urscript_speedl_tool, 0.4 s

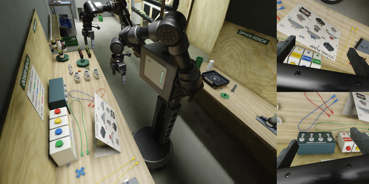R -370 517 1142, -2 99 -14, 66 -10 -74, 110. L -92 532 730, 0 100 0, 56 0 -83, 110. Base. Camera 1071, 4 66 75, 100 -6 0

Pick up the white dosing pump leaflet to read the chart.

speedl(in_tool([0.084, -0.054, 0.133, -0.26, -0.25, -0.44]), a=5) # right
rq_move(0) # right
speedl(in_tool([0.000, 0.000, 0.000, 0.00, 0.00, 0.00]), a=5) # left
rq_move(0) # left
set_base([0.000, 0.000, 0.000])
